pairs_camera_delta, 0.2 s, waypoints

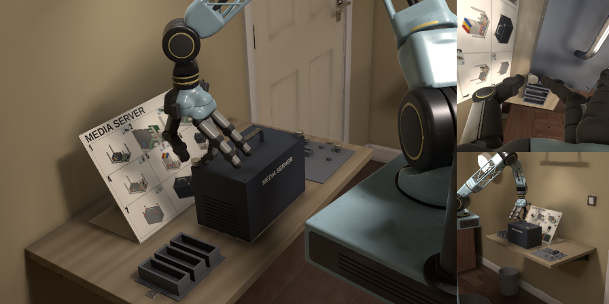R -80 7 1285, 8 89 45, 91 13 -40, 32, tips 0 -28 176, 30 125 157, 0 27 178, -30 124 157. Base. Camera 796, -8 -88 -46

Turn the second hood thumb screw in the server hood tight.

position x=+1 y=+0 z=+1 rotation rx=+0.1 ry=+0.6 rz=+0.3 grip=-1 thumb thumb_x=+0 thumb_y=+2 thumb_z=+0 index index_x=+0 index_y=-1 index_z=+1 middle middle_x=+0 middle_y=-1 middle_z=+0 ring ring_x=+0 ring_y=+0 ring_z=+0
